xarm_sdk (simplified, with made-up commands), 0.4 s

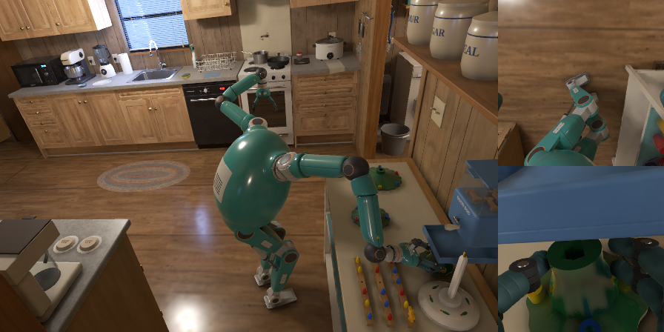R 400 -754 56, 94 -25 -24, -28 -95 -12, 45, tips 0 -32 145, 12 30 147, -12 32 147. L 238 524 210, 0 -1 -100, 89 -46 0, 126, tips 0 75 145, 12 -74 147, -12 -74 147. Base. Camera -386 -1330 1000, 21 83 -53, 94 -31 -12
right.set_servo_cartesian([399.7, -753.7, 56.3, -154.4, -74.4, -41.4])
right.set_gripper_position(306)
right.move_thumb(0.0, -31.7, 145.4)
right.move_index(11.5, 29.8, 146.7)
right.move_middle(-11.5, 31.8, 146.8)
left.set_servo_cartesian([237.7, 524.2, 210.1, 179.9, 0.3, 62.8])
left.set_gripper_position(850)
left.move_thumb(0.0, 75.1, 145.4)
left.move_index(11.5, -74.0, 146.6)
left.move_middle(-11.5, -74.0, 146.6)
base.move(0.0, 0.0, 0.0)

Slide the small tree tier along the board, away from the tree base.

right.set_servo_cartesian([399.7, -753.9, 56.3, -154.3, -74.4, -41.5])
right.set_gripper_position(294)
right.move_thumb(0.0, -33.5, 145.3)
right.move_index(11.5, 21.8, 146.6)
right.move_middle(-11.5, 32.1, 146.8)
left.set_servo_cartesian([237.7, 524.1, 210.1, 180.0, 0.3, 62.8])
base.move(0.0, -0.3, 0.0)
